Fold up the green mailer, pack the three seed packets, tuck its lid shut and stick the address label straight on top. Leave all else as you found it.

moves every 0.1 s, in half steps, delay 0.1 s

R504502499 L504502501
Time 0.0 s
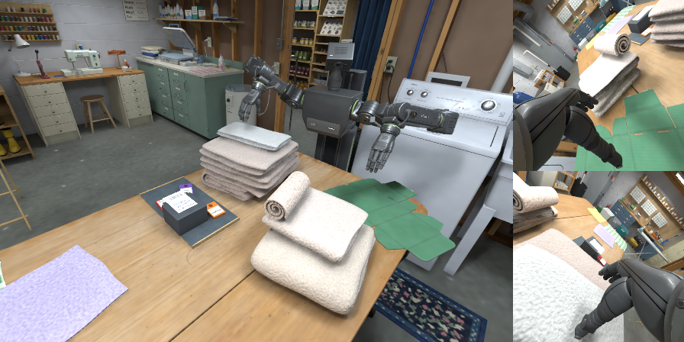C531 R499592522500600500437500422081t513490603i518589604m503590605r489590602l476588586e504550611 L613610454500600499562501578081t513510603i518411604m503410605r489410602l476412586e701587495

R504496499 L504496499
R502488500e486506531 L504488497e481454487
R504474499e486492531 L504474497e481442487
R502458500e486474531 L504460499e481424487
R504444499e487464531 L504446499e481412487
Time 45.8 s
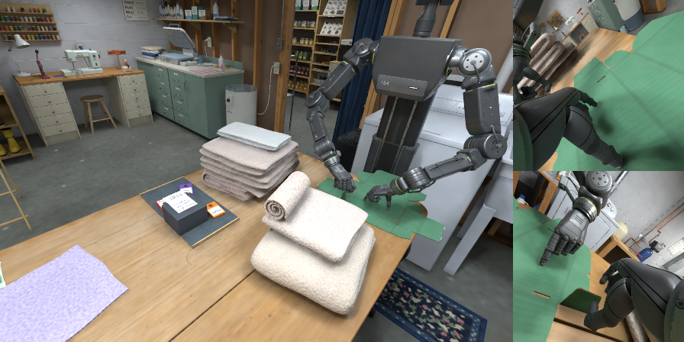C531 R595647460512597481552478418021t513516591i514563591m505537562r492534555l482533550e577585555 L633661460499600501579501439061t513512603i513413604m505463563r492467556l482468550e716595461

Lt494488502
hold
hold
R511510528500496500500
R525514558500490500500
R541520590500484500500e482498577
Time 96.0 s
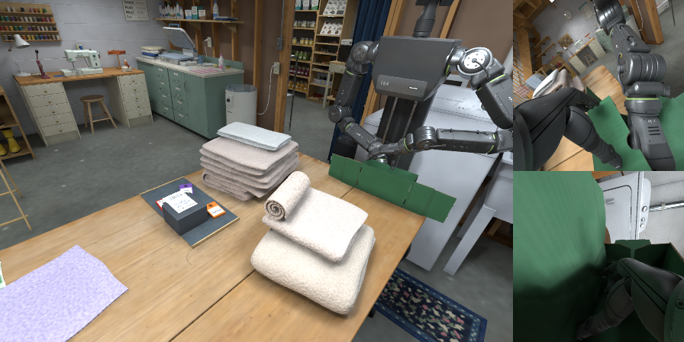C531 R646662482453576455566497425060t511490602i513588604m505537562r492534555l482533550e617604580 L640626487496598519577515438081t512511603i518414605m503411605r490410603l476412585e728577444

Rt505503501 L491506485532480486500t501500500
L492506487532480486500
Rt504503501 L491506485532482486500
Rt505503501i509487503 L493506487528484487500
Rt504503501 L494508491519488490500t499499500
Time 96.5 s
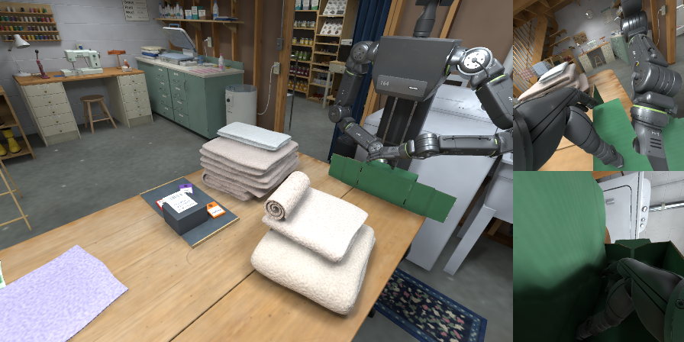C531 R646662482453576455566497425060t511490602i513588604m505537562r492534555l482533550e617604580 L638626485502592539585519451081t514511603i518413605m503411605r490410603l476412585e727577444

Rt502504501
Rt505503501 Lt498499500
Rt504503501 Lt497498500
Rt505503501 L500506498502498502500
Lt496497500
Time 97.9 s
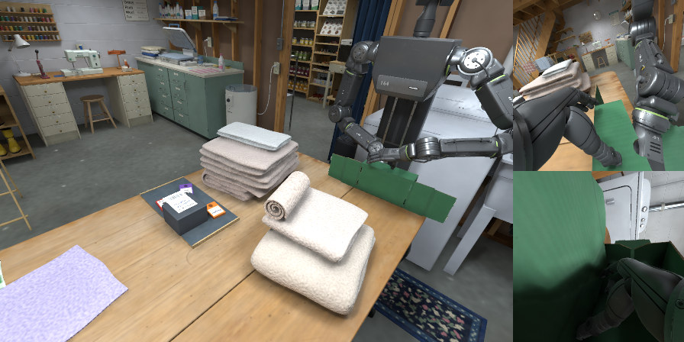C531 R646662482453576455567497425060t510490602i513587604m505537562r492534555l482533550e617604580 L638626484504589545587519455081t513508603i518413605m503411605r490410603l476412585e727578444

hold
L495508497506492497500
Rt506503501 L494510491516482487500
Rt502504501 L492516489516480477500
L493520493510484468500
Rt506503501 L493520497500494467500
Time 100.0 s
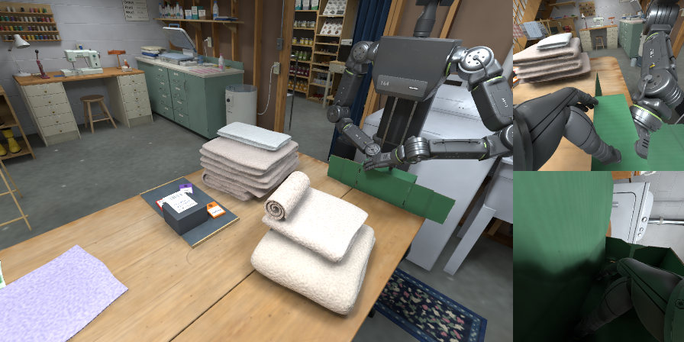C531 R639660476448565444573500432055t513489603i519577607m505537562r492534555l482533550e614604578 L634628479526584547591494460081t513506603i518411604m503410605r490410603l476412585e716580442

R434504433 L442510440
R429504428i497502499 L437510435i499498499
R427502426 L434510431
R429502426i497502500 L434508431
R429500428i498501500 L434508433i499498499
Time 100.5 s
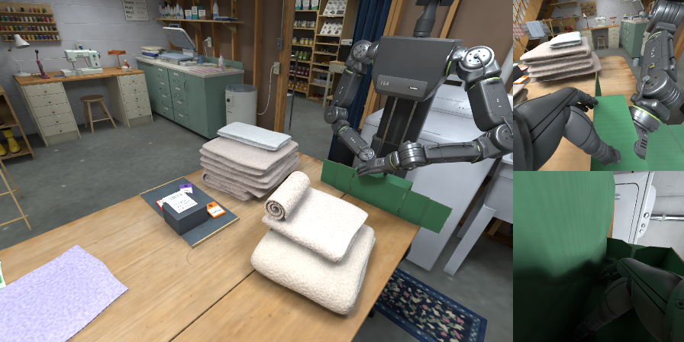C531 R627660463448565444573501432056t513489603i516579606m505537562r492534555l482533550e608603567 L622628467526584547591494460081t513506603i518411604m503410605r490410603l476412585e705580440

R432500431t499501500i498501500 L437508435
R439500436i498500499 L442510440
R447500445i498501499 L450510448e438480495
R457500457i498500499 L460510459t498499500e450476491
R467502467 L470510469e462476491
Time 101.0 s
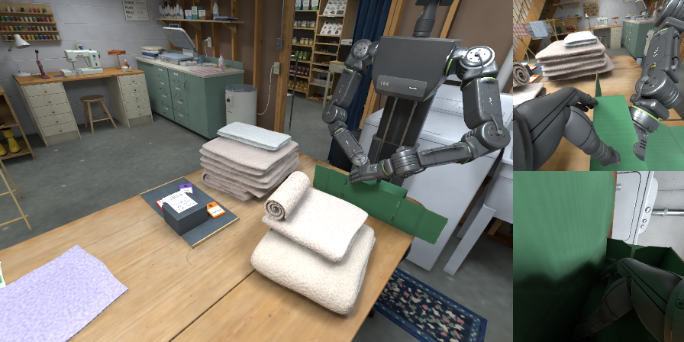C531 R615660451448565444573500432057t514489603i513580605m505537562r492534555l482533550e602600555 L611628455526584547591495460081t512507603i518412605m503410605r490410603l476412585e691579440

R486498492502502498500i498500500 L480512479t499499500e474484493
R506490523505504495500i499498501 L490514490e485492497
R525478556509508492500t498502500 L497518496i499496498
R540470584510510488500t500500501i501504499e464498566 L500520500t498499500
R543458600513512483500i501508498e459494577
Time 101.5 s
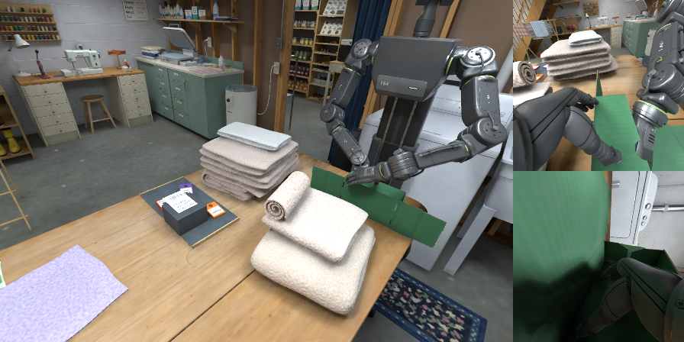C531 R615658453448568447572501430055t512491603i512579606m505537562r492534555l482533550e599598554 L607629451526584547591494459081t514507603i519412605m503410605r490410603l476412585e685575439

R536444605514512479500t501499500i501509498 Li497496498
R521426600518512474500
R501408589517510472500 Lt495499500
R480398575516510468500 L502518502i496495497
R459396563516512464500 Lt495498500
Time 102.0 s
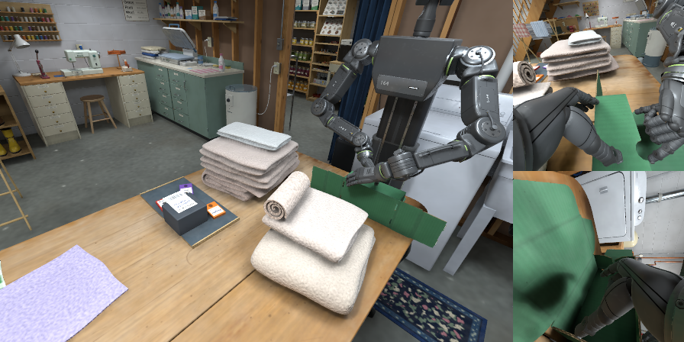C531 R620644472456580459566497425061t513490603i513589604m505537562r492534555l482533550e590596569 L607629451526584547591495459081t515508603i519412605m503410605r490410603l476412585e684575439

R437408546515516463500 Lt494498500i495495497
R418422528515518461500 Li495495497
R403436512515522461500 Li495495497
R395444503515524461500 Lt494498500i495495497
R392450500515524461500 Li495495497
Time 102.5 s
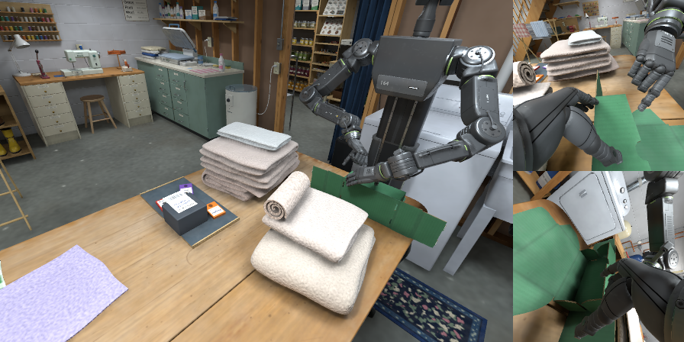C531 R606628480474592472555490417061t513490603i513589604m505537562r492534555l482533550e574584577 L607629451526584547591494459081t514508603i518412605m503410605r490410603l476412585e684575439

R392450500513524461500 Lt493498500i495494496
R394452500513524463500 Li495494496
R396454499513524463500 Li495493496
R416464499511520471500 Li495493496
R449476497 Lt493498500i495493496
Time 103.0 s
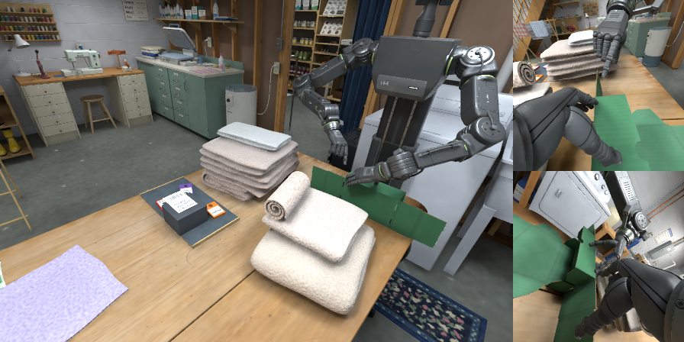C531 R586619480495599484538487408061t513490603i513589604m505537562r492534555l482533550e563571580 L607629451526585547591494459081t514508603i518411604m503410605r490410603l476412585e684575439

R477490498502506491500 Li495492496
R494498499
Li496492495
Lt493498500i496493496
hold
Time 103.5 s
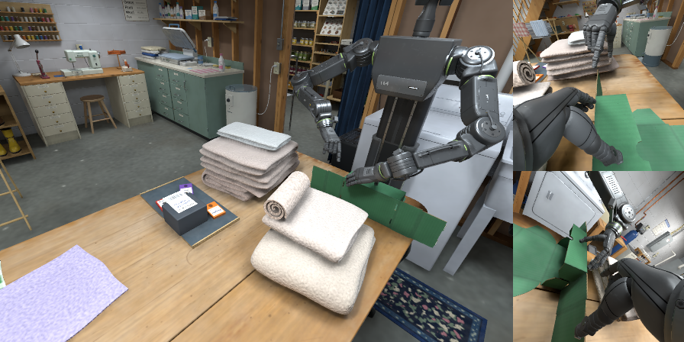C531 R582617480500599486533486407061t513490603i513589604m505537562r492534555l482533550e561567580 L607629451527584547591494459081t516509603i514406602m503410605r490410603l476412585e684575439

Lt489496500i501501501
Lt488496500i502504502
R504502497 Li502504502
R506502497 Lt487496500i502504502
Li503504502
Lt486495499
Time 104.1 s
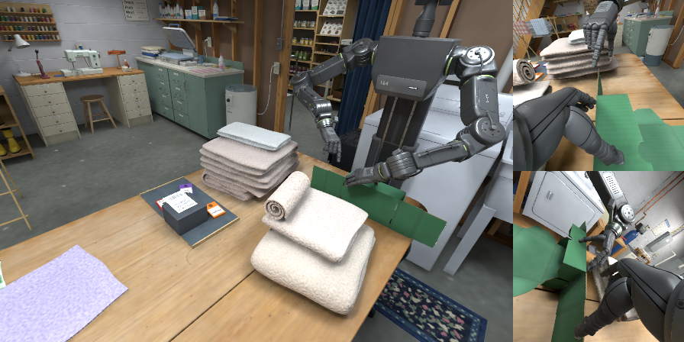C531 R582617480500599485533486407061t513490603i513589604m505537562r492534555l482533550e561567580 L607629451527584547592493460081t516509603i515408603m503410605r490410603l476412585e685575439

Lt485495499i503504502
Li503504502
Lt485494500
Lt485494500i503505502
Lt486494499
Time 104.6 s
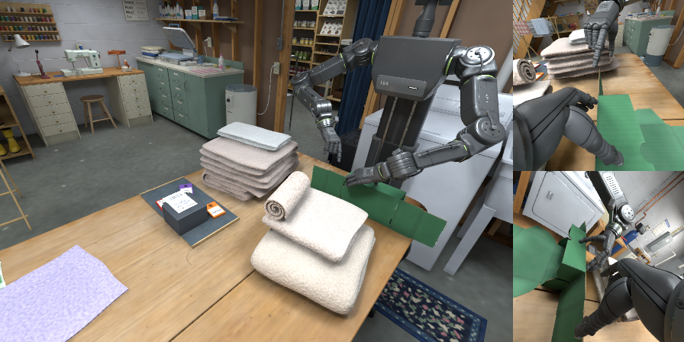C531 R582617480500599485533486407061t513490603i513589604m505537562r492534555l482533550e561567580 L607629451526584547592493461081t515510603i518410604m503410605r490410603l476412585e685575439

Lt486495499
Lt487495499
Lt490495499
Li500503501
Lt495496500
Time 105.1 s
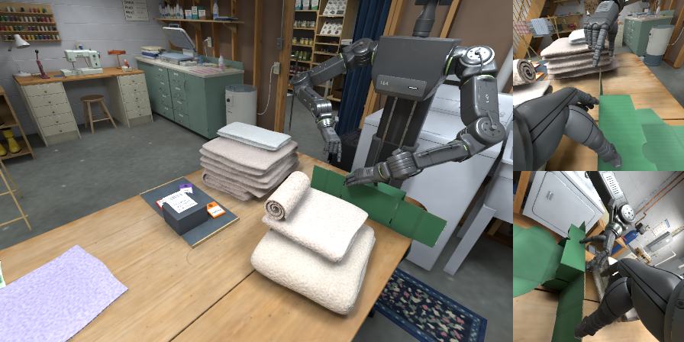C531 R582617480500599485533486407061t513490603i513589604m505537562r492534555l482533550e561567580 L607629451526584546592493460081t512510602i520412605m503410605r490410603l476412585e685575439

Li499501500
Lt496496501
Lt497496500i499500500
Lt497496500
Lt497496500i499498499
Lt500497501
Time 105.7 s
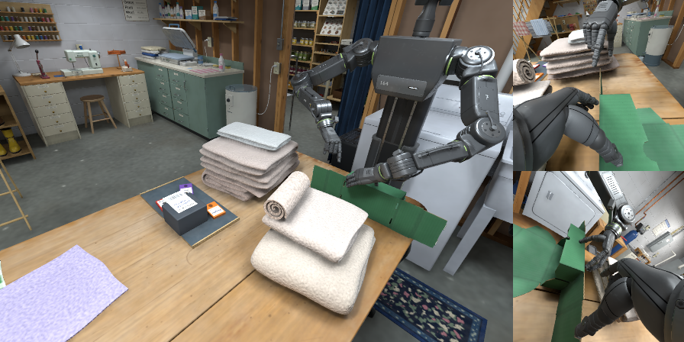C531 R582617480500599486533486407061t513490603i513589604m505537562r492534555l482533550e561567580 L607630451526585546591493460081t514510602i518412605m503410605r490410603l476412585e685575439

Lt496496501
hold
hold
hold
hold
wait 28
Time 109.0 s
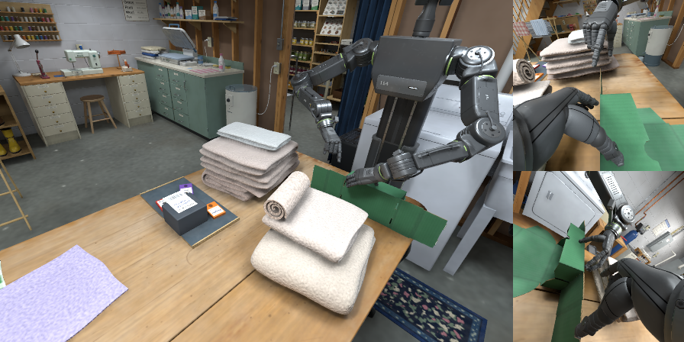C531 R582617480500599486533486407061t513490603i513589604m505537562r492534555l482533550e561567580 L607630451526585546591494460081t516510602i517413605m503410605r490410603l476412585e685575439

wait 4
L502498502507498517500
L502488502513500526500
L502490502510502522500
L501498504503504507500
L501506508497508494500
L500510508494510489500t500496501e477486494
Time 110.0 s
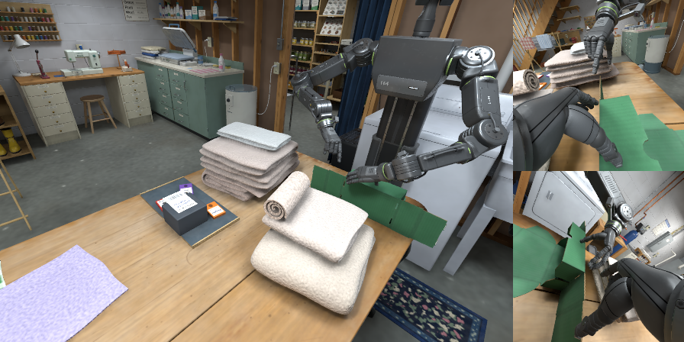C531 R582617480500599486533486407061t513490603i513589604m505537562r492534555l482533550e561567580 L607627451519585550591504458081t513510602i517412605m503410605r490410603l476412585e687576439

L500512508494508489500t497496501e476482492
L501514506496504491500t498496501e480482492
L500514502
L500514500499500496500
L500516500t497495501
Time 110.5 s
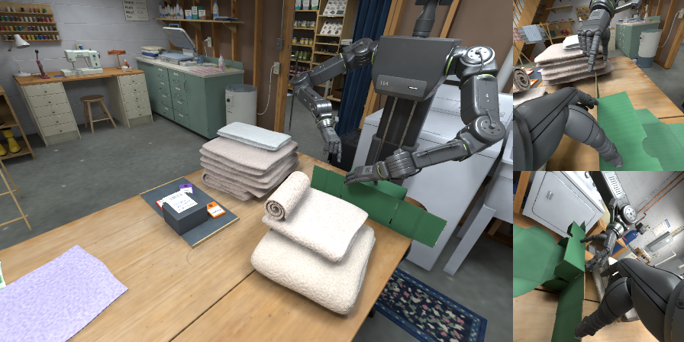C531 R582617480500599486533486407061t513490603i513589604m505537562r492534555l482533550e561567580 L607628452528585546588496453081t514511602i518412605m503410605r490410603l476412585e683573438

L500520500t496495501
L502520502t497495501
Lt495495501
Lt495495501
Li500499500
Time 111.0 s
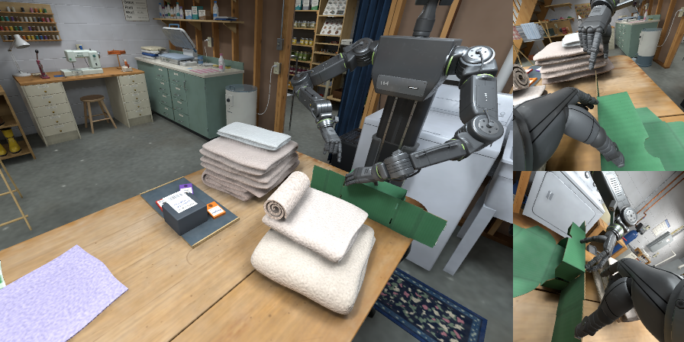C531 R582617480500599486533486407061t513490603i513589604m505537562r492534555l482533550e561567580 L607629452529584545588495453081t516511602i518411604m503410605r490410603l476412585e682573438

L503514504500500500500
hold
hold
Li499500500
hold
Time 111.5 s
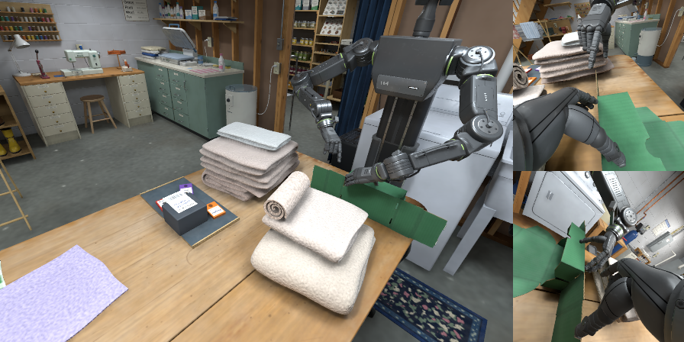C531 R582617480500599486533486407061t513490603i513589604m505537562r492534555l482533550e561567580 L607630452529584545588495453081t517512602i518410604m503410605r490410603l476412585e681573439

Li500501500
hold
Li500502501
hold
Li500502501
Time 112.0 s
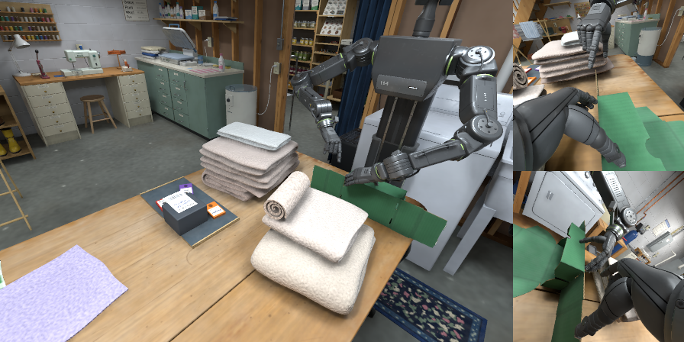C531 R582617480500599486533486407061t513490603i513589604m505537562r492534555l482533550e561567580 L607630452530584545588494453081t517512602i517410604m503410605r490410603l476412585e681573439

Li501502501
hold
Li501502501
hold
Li501503501
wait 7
Li500503501
hold
hold
hold
Li501504501
hold
hold
hold
Li500505501
Li500506502
Li500508502
L504510501i500508502
L504500501507502513500i500509502
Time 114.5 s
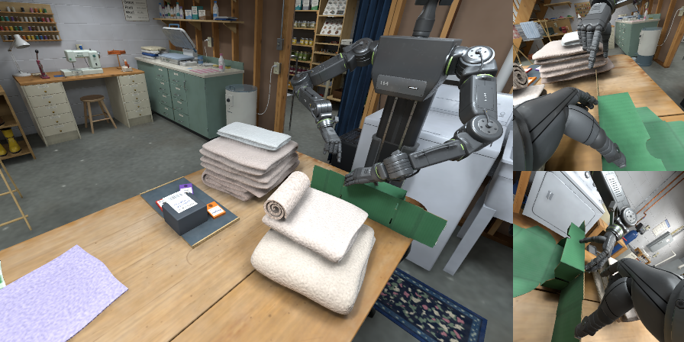C531 R582617480500599486533486407061t513490603i513589604m505537562r492534555l482533550e561567580 L606630452529584545588494453081t518512602i517412604m503410605r490410603l476412585e681573439

L506488501512506522500i500511503
L505488503510510519500i501511503e509498494
L503494506501512504500i501508502e492484489
L501504508495512493500i500494499
L501510508492512487500t500496501i500488497e472476493
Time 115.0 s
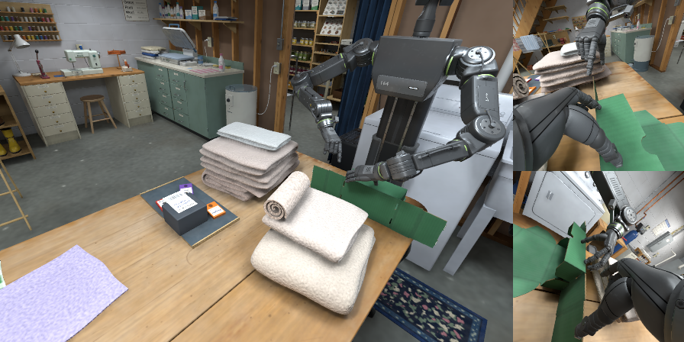C531 R582617480500599486533486407061t513490603i513589604m505537562r492534555l482533550e561567580 L607627452526585546585502448080t513510602i518425607m503410605r490410603l476412585e683573438

L501512506494508489500t499496501i500488497e475478495
L501514506494504491500e479480496
L498516500495502493500t496496500e480486500
L493516495t498497500
L493518493497500496500t496497500i500498499
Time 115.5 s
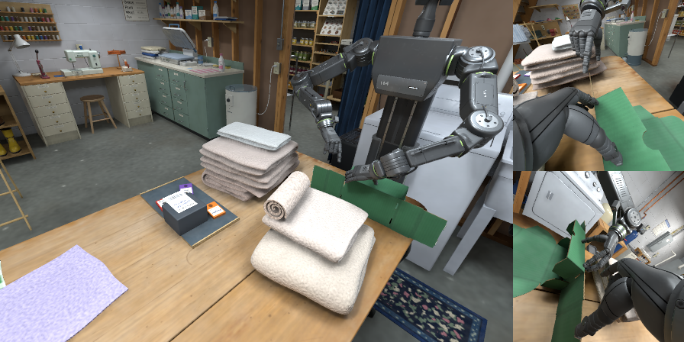C531 R582617480500599486533486407061t513490603i513589604m505537562r492534555l482533550e561567580 L607628452534585541583494444081t514509602i518412605m504410605r490410603l476412585e678569437

L495522497499500496500t498497500
Lt496497500
Lt496497501i498498499
Li497497499
Li496497499
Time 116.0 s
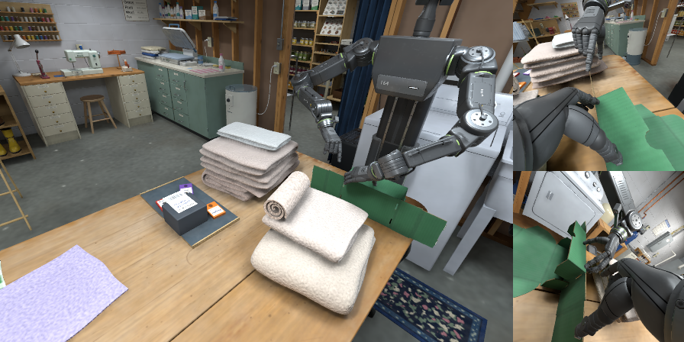C531 R582617480500599486533486407061t513490603i513589604m505537562r492534555l482533550e561567580 L606628451535584541582494443081t515509602i520412605m503410605r490410603l476412585e675568438

hold
L503518504i495497499
hold
Li494498499
Lt497498500
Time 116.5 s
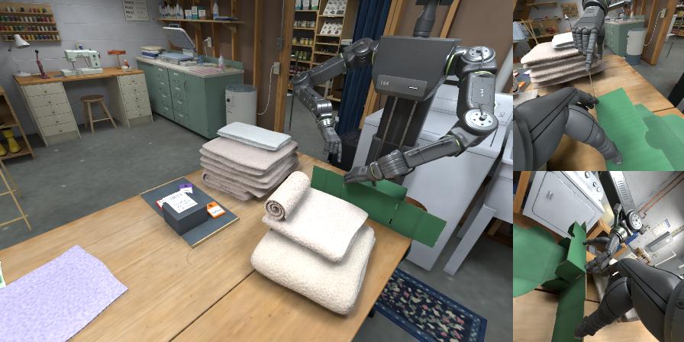C531 R582617480500599486533486407061t513490603i513589604m505537562r492534555l482533550e561567580 L606628451535584541582494443081t514508603i520410604m503410605r490410603l476412585e675568438

Lt496498500i494499499
Lt497498500i494499499
Lt497498500i494499499
Lt498498500i494500499
Lt497498500i494500500
hold
Lt501498500i494501500
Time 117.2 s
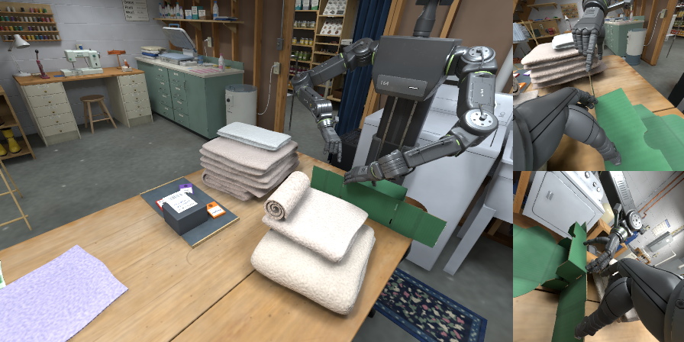C531 R582617480500599486533486407061t513490603i513589604m505537562r492534555l482533550e561567580 L606628451535584541582494443081t513508602i518410604m503410605r490410603l476412585e675568438

hold
Lt498498500i495502500
hold
Li496503501
hold
Lt497497501i496504501
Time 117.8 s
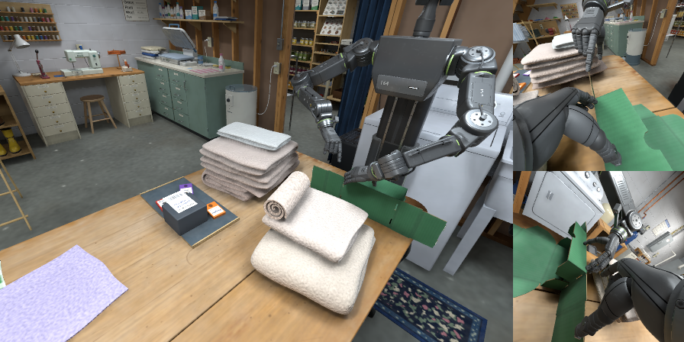C531 R582617480500599486533486407061t513490603i513589604m505537562r492534555l482533550e561567580 L605628451535584541582494443081t513509602i517409603m503410605r490410603l476412585e675568438

hold
Lt499497501
Lt497497500i497504501
Lt498497500i497505501
Lt501498501
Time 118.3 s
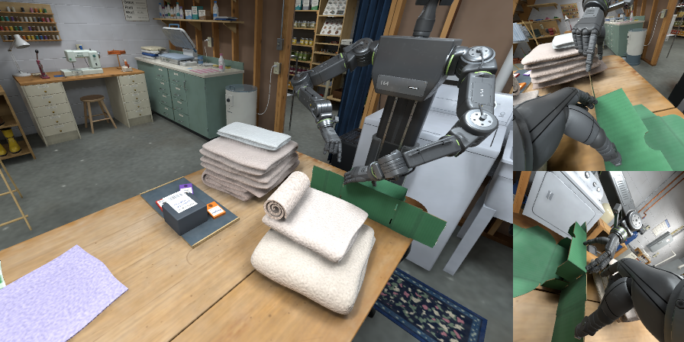C531 R582617480500599486533486407061t513490603i513589604m505537562r492534555l482533550e561567580 L605628451535584541582494443081t513509602i517409603m503410605r490410603l476412585e675568438

Lt497497501
Lt498497501i497506502
Lt496497500i496508502
Lt497497500i497509502
Lt498497500i497510502
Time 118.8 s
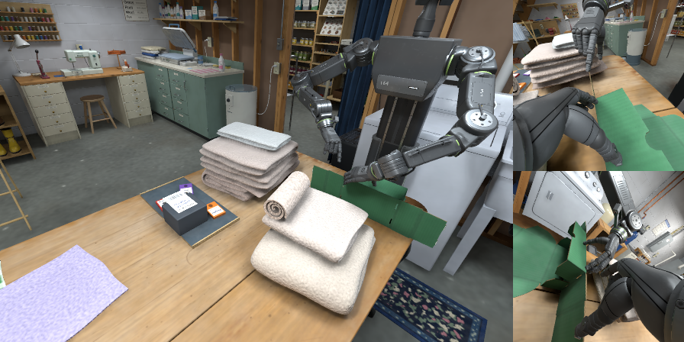C531 R582617480500599485533486407061t513490603i513589604m505537562r492534555l482533550e561567580 L605628451535584541582494443081t514509602i518410604m503410605r490410603l476412585e675569438

Lt497497501i497511503
Li496513503
Li496514503
hold
Lt500497500
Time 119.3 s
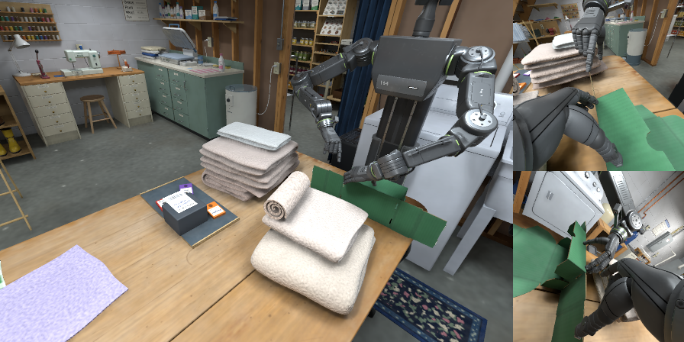C531 R582617480500599485533486407061t513490603i513589604m505537562r492534555l482533550e561567580 L605628451534584542582494443081t514510602i518411604m503410605r490410603l476412585e675569438

Lt498496500
Lt496496501
Lt496496501i496514503
hold
Lt498496501
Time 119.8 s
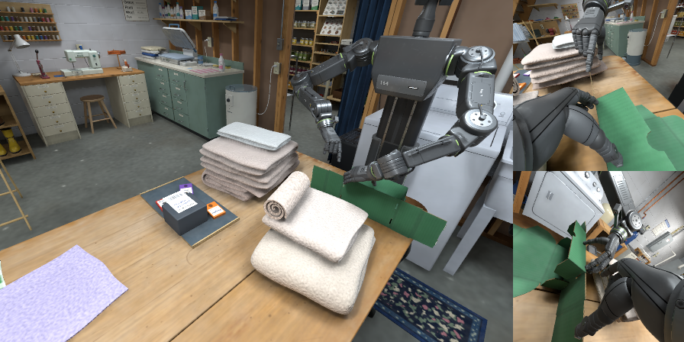C531 R582617480500599485533486407061t513490603i513589604m505537562r492534555l482533550e561567580 L605628451534584542582494443081t514510602i518412604m503410605r490410603l476412585e675569438

Li496513502
Lt496496500
Lt497496500i495512502
Li495514503
Lt496496501
Lt497496501i495513503
Lt500497501
Lt497496501
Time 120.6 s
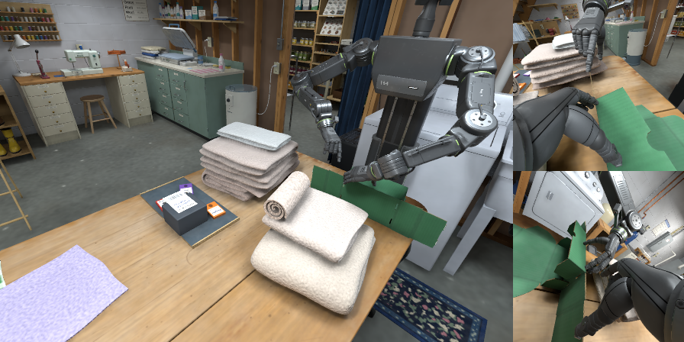C531 R582617480500599485533486407061t513490603i513589604m505537562r492534555l482533550e561567580 L605628451534584542582494443081t513510602i518412605m503410605r490410603l476412585e675569438

Lt498497501
Lt500497501
hold
Lt498497500
Lt496497500
hold
Lt498497501i496512502
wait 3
Lt496497500
Lt498497500
L507520503495494497500
L509520502498488498500t497497500
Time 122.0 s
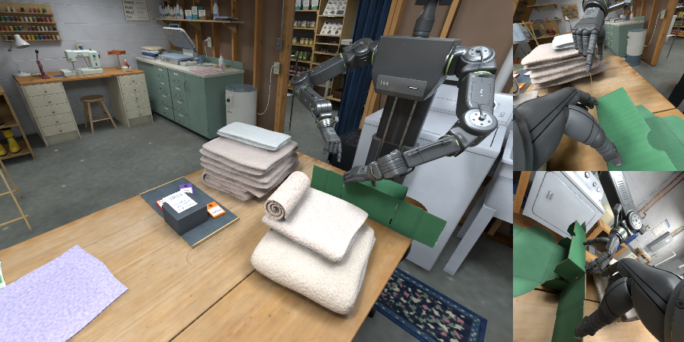C531 R582617480500599485533486407061t513490603i513589604m505537562r492534555l482533550e561567580 L605628451534584542582494443081t514510602i517413605m503410605r490410603l476412585e675569438

L511520506498484498500t498497501
L513520506498480498500t497496501
L514518508500478502500t496496501i499504501
L514516508501476504500t496496501i500499500
L514514510503480506500t497496501i503492499
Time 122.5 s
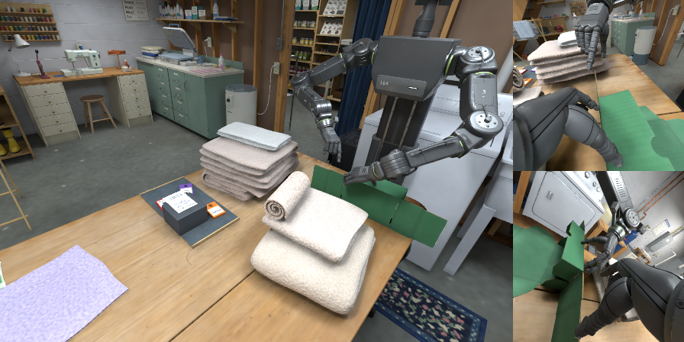C531 R582617480500599486533486407061t513490603i513589604m505537562r492534555l482533550e561567580 L606629452531585543587493451081t514510602i514423607m503410605r490410603l476412585e679569436

L512514508503486504500t498494502i503489498
Lt498494502i503490498
L505514503t498493502
Li501498499
Lt499493502
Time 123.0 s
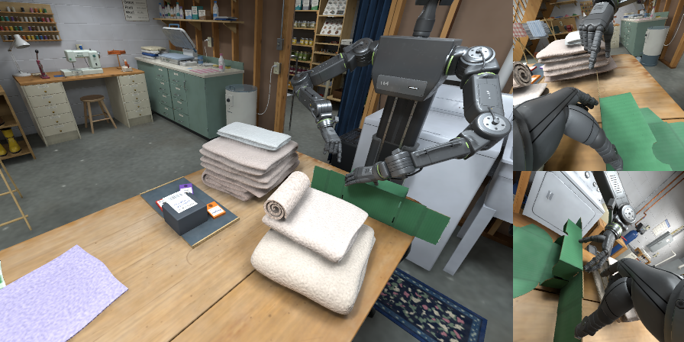C531 R582617480500599486533486407061t513490603i513589604m505537562r492534555l482533550e561567580 L607629453527585546590494458081t513513601i517412604m503410605r490410603l476412585e684570436

Lt498493502
hold
Lt501493502
Lt497493502
Lt498493502
Lt497493502
Lt501493502
Lt497493502
Lt501493502
Lt497493502
hold
hold
hold
Lt499493502
Lt497493502
Lt499493502
Lt497493502
Lt499493502
Lt497493502
Lt499493502
Lt497493502
Lt499493502
Lt497493502
Lt499493502
Lt497493502
Lt499493502
Lt497493502
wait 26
Ri501500500m500500504r500500501
Ri502500500m499502518r500498510l501499503
Ri504500500m498521536r498510535l501500521
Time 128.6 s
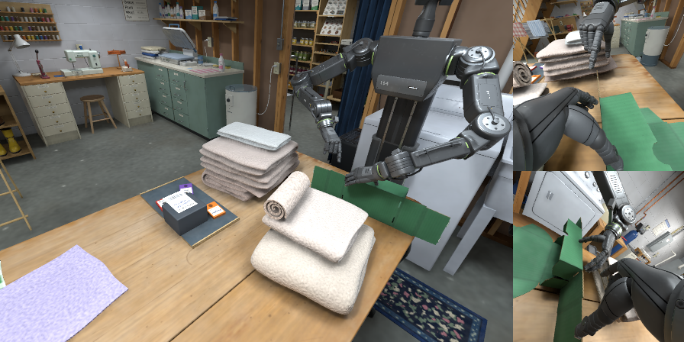C531 R582617480500599486533486407061t513490603i513589604m505537563r492534555l482533550e561567580 L607629453527584546590494458081t513514601i517411604m503410605r490410603l476412585e684570436

Rm498541537r498533545l498520539
Ri503501500m499549525r497555535l493549534
Rr499543516l493554516
Rm500517501r500524501l497535500
Rm500506499r501512498l500515494
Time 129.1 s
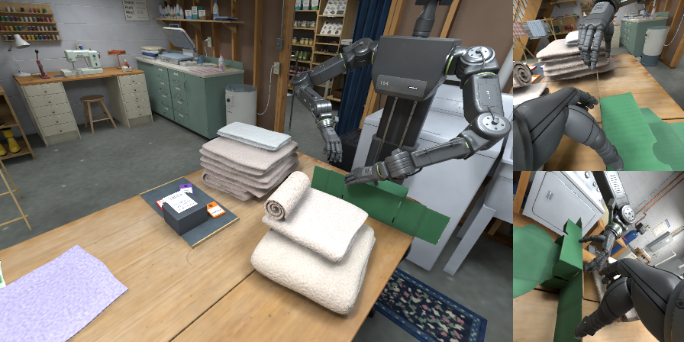C531 R582617480500599486533486407081t513490603i518590604m503583606r489578604l477572592e561567580 L607629453527584546590494458081t513514601i517411604m503410605r490410603l476412585e684570436

Rl500506497
R512502498499500504500t500510502i500491502m500496500r500498499l500498501
R539500493498498513500t500515501i500485501m500489500r500489500l500493504
R573500488497498525500t500515501i500485501m500487500r500488500
R607498482497496537500t500505500i500496500m500489500r500490500l500492503 Lt497492502
